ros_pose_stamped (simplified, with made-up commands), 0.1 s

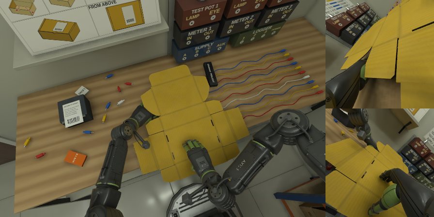R 383 29 812, 28 -2 -96, 96 1 28, 91, tips 15 -6 125, 21 100 125, 4 100 125, -12 101 122, -28 101 104. L 637 143 765, 30 -11 -95, -49 84 -25, 29, tips 56 -104 74, 27 -143 97, 4 -153 102, -18 -145 97, -40 -124 84. Base. Camera 309 168 1539, 41 -13 -90, -34 -94 -1
right_pose: {position: {x: 0.3835, y: 0.0291, z: 0.8121}, orientation: {x: 0.699, y: 0.701, z: 0.094, w: 0.106}}
right_gripper: {position: 0.0914}
right_thumb: {thumb_x: 0.0147, thumb_y: -0.0062, thumb_z: 0.1248}
right_index: {index_x: 0.0209, index_y: 0.1001, index_z: 0.1252}
right_middle: {middle_x: 0.0041, middle_y: 0.1003, middle_z: 0.1251}
right_ring: {ring_x: -0.0125, ring_y: 0.1006, ring_z: 0.1217}
right_little: {little_x: -0.0282, little_y: 0.1008, little_z: 0.1043}
left_pose: {position: {x: 0.6375, y: 0.1432, z: 0.7649}, orientation: {x: -0.271, y: 0.949, z: -0.096, w: 0.132}}
left_gripper: {position: 0.0293}
left_thumb: {thumb_x: 0.0560, thumb_y: -0.1039, thumb_z: 0.0743}
left_index: {index_x: 0.0267, index_y: -0.1433, index_z: 0.0967}
left_middle: {middle_x: 0.0041, middle_y: -0.1530, middle_z: 0.1023}
left_ring: {ring_x: -0.0178, ring_y: -0.1450, ring_z: 0.0973}
left_little: {little_x: -0.0399, little_y: -0.1238, little_z: 0.0844}
base: {forward: 0.0000, left: 0.0000, turn_left: 0.000}

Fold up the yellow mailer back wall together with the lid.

right_pose: {position: {x: 0.3841, y: 0.0290, z: 0.8236}, orientation: {x: 0.701, y: 0.710, z: 0.046, w: 0.053}}
right_gripper: {position: 0.0911}
right_thumb: {thumb_x: 0.0151, thumb_y: -0.0063, thumb_z: 0.1243}
right_middle: {middle_x: 0.0039, middle_y: 0.1000, middle_z: 0.1250}
right_ring: {ring_x: -0.0125, ring_y: 0.1004, ring_z: 0.1217}
right_little: {little_x: -0.0281, little_y: 0.1014, little_z: 0.1042}
left_pose: {position: {x: 0.6370, y: 0.1432, z: 0.7658}, orientation: {x: -0.270, y: 0.949, z: -0.097, w: 0.132}}
left_gripper: {position: 0.0291}
left_thumb: {thumb_x: 0.0554, thumb_y: -0.1043, thumb_z: 0.0746}
left_index: {index_x: 0.0267, index_y: -0.1432, index_z: 0.0968}
left_middle: {middle_x: 0.0041, middle_y: -0.1531, middle_z: 0.1025}
left_ring: {ring_x: -0.0179, ring_y: -0.1443, ring_z: 0.0978}
left_little: {little_x: -0.0401, little_y: -0.1249, little_z: 0.0836}
base: {forward: -0.0001, left: -0.0001, turn_left: 0.000}
